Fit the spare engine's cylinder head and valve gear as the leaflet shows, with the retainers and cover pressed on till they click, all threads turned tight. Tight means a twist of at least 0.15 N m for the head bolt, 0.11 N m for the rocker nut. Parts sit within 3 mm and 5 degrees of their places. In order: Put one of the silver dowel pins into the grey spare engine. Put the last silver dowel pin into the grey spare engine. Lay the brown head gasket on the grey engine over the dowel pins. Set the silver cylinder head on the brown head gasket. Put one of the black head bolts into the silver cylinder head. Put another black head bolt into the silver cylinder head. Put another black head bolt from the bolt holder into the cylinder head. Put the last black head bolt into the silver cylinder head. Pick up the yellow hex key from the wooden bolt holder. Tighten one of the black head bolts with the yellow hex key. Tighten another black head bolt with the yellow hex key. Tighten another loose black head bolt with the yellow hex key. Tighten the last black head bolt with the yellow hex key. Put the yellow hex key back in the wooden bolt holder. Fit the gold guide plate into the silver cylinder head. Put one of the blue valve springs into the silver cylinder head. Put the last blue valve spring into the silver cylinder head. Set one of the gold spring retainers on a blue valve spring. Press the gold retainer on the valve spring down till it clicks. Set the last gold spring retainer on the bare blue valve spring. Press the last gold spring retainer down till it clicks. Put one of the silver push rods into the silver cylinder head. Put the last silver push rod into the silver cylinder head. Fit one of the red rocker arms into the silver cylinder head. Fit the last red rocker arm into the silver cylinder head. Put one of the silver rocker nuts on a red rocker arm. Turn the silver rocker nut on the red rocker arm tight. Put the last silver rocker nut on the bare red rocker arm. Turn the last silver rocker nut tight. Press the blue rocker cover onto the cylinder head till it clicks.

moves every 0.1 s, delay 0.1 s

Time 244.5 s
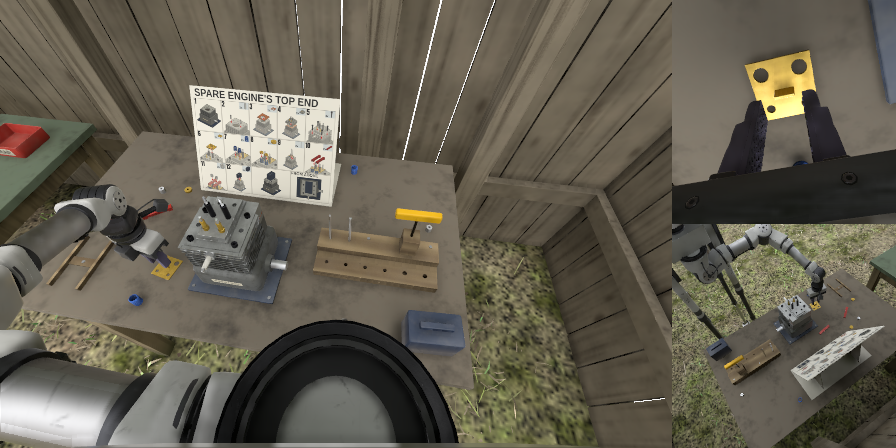C553 R386668339500600500594500466030e409568260 E500554

R500516500
R500508500500500500500
hold
R500501500500500500494
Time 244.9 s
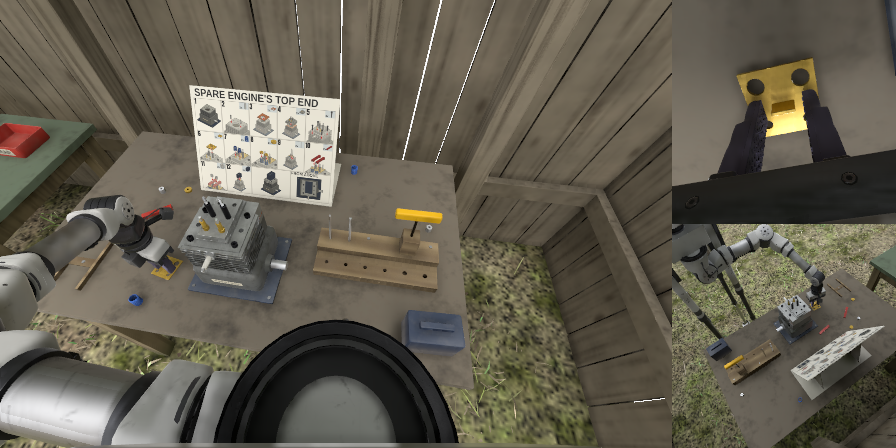C553 R386673338500600500594500466030e408572261 E500554

hold
hold
R500501500500500500494
R500501500500500500494
R500501500500500500494
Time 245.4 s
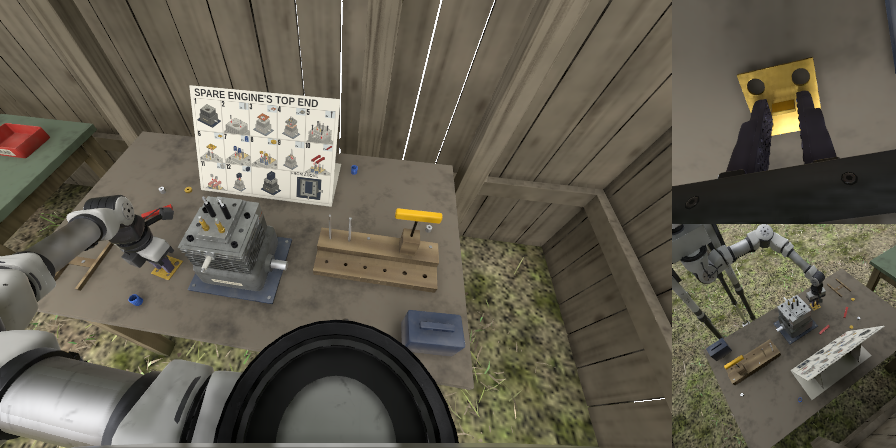C553 R386673338500600500594500466018e408572261 E500554

R500501500500500499494
hold
R500501500500500500494
hold
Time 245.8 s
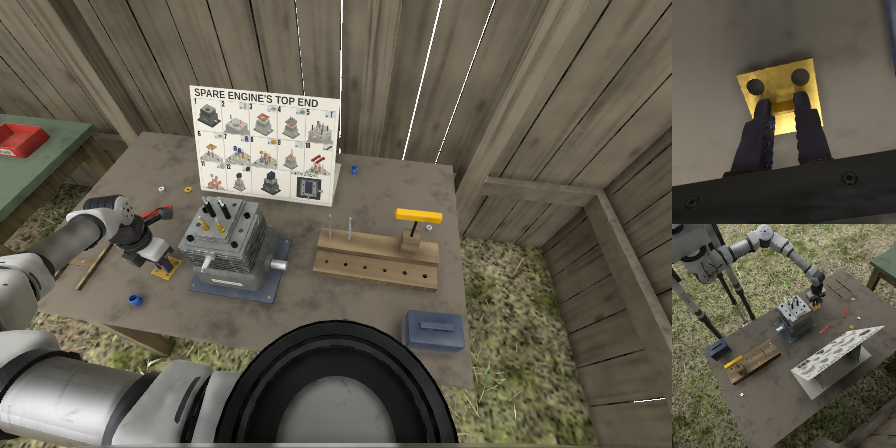C553 R386673338500600500594500466017e408572261 E500554

hold
R500495500
R501487500500501500500
R503475503500508500500
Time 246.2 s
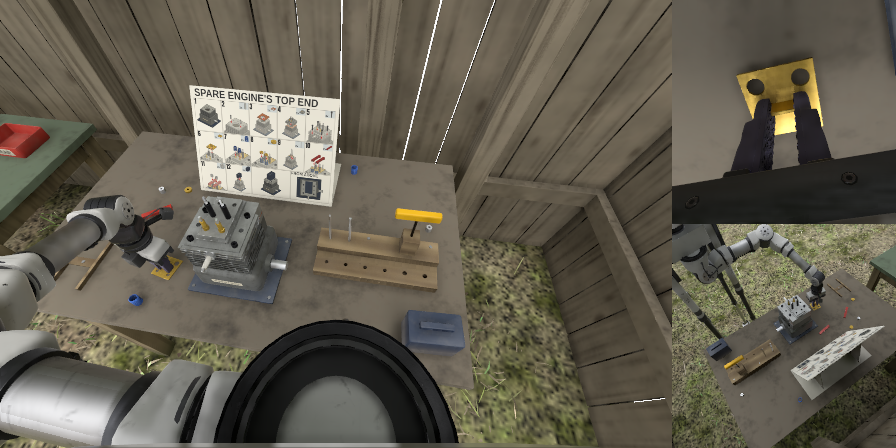C553 R386672338500600500594500466017e408571261 E500554

R507466507500518500500
R512454513500533500500
R517445517500545500500e503477500
R519438520500552499500
